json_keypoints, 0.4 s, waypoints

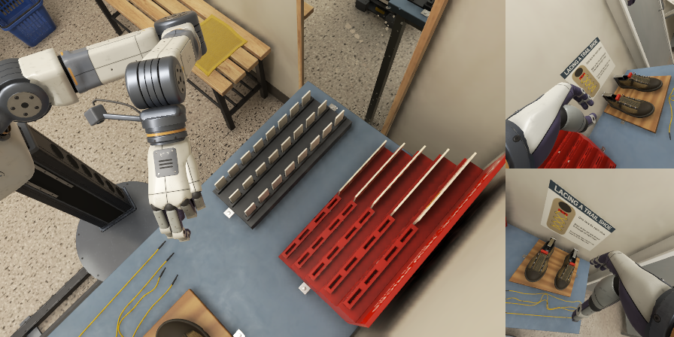R 498 6 506, 0 0 -100, 100 0 0, 96, tips 15 -12 123, 21 106 124, 4 106 125, -13 107 122, -28 104 102. L 475 358 399, 28 -18 -94, -84 43 -33, 18, tips 16 -43 123, 21 -76 126, 4 -75 125, -9 -33 67, -20 -33 62. Base. Camera 713 439 990, -37 10 -92, 55 82 -13
{"right": {"points": [498.4, 5.7, 626.1, 440.3, 5.8, 506.1, 556.3, 5.8, 506.0], "thumb": [14.9, -12.0, 123.1], "index": [21.1, 105.6, 124.2], "middle": [3.9, 106.3, 125.3], "ring": [-12.5, 106.7, 121.6], "little": [-28.1, 104.4, 102.2]}, "left": {"points": [440.6, 379.5, 512.2, 458.8, 366.3, 392.8, 490.4, 350.2, 405.3], "thumb": [15.9, -42.9, 123.0], "index": [21.4, -75.5, 125.8], "middle": [4.1, -75.5, 125.4], "ring": [-9.3, -32.6, 66.9], "little": [-19.8, -33.5, 62.5]}, "base": [0.0, 0.0, 0.000]}

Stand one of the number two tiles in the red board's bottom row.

{"right": {"points": [497.8, 6.2, 626.3, 439.6, 6.2, 506.4, 555.6, 6.3, 506.2]}, "left": {"points": [433.5, 463.2, 401.1, 471.5, 443.3, 287.4, 503.1, 433.8, 306.0], "thumb": [15.6, -42.6, 123.6], "index": [21.4, -75.3, 125.8], "middle": [4.1, -75.6, 125.6], "ring": [-9.6, -32.6, 67.1], "little": [-18.5, -34.1, 62.7]}, "base": [0.0, -0.1, 0.000]}
